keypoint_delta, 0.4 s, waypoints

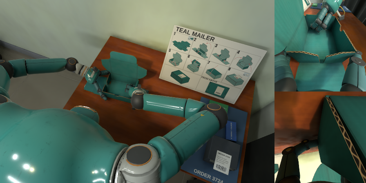R -15 886 484, -6 74 67, -98 -18 12, 7, tips 0 -12 128, 12 13 127, -12 11 130. L -150 867 492, 86 42 -31, -33 -2 -94, 126, tips 0 85 140, 12 -83 141, -12 -83 141. Base. Camera 1644, -1 89 46, 100 1 0

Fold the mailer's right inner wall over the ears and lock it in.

R481498505548495495540501505t500499500i500501500m500501500 L500501501501500499501500499t500499501i500501500m500500500
